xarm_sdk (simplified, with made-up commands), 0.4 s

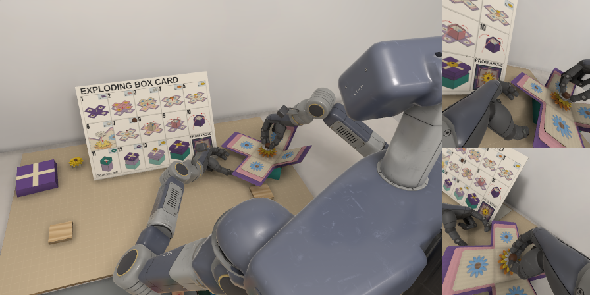R 534 -168 113, 0 26 -97, 100 0 0, 15, tips 15 31 124, 24 61 125, 6 61 126, -10 40 66, -22 39 60. L 571 -36 47, -22 -84 -50, -97 26 0, 68, tips 14 -5 124, 23 -88 125, 6 -88 125, -10 -40 66, -21 -39 59. Camera -149 405 816, 67 -38 -64, -48 -87 2
right.set_servo_cartesian([534.5, -168.4, 112.8, -180.0, -14.8, 90.0])
right.set_gripper_position(131)
right.move_thumb(15.4, 31.3, 124.3)
right.move_index(24.0, 60.9, 125.5)
right.move_middle(6.2, 61.3, 125.8)
right.move_ring(-9.8, 40.0, 65.9)
right.move_little(-21.6, 39.3, 59.6)
left.set_servo_cartesian([570.6, -36.3, 46.7, 180.0, -59.9, -104.9])
left.set_gripper_position(601)
left.move_thumb(14.5, -5.1, 124.3)
left.move_index(23.3, -88.0, 125.1)
left.move_middle(5.8, -88.0, 124.9)
left.move_ring(-9.7, -40.1, 65.9)
left.move_little(-21.4, -39.3, 59.2)

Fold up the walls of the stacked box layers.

right.set_servo_cartesian([534.5, -168.9, 112.7, -179.9, -14.8, 90.0])
right.set_gripper_position(0)
right.move_thumb(16.4, 44.2, 120.6)
right.move_index(23.0, 54.5, 123.5)
right.move_middle(6.2, 55.1, 122.8)
right.move_ring(-9.8, 40.0, 62.9)
right.move_little(-20.6, 39.3, 56.6)
left.set_servo_cartesian([563.5, -68.3, 75.0, 179.9, -59.9, -105.3])
left.set_gripper_position(599)
left.move_thumb(14.6, -5.2, 124.4)
left.move_index(23.3, -88.2, 125.1)
left.move_middle(5.8, -88.2, 124.9)
left.move_ring(-9.7, -40.0, 65.5)
left.move_little(-21.4, -39.6, 59.3)
